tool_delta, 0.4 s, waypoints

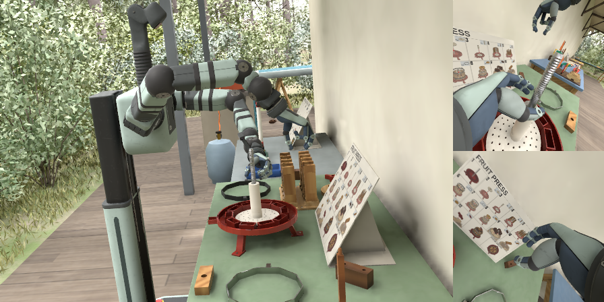R 177 331 1315, 0 100 0, 100 0 -5, 30, tips 13 18 105, 20 61 105, 5 61 105, -8 33 56. L 48 462 1496, -51 36 -78, -84 0 54, 40, tips 13 -12 104, 20 -65 105, 5 -66 105, -8 -35 48. Base. Camera 686, -2 24 97, 99 10 0

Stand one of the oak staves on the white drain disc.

R615497537500500445499t500500500i500500500m500501500r500500500 L522523402502482498508t500503500i500496500m500497500r500501506 B500500500
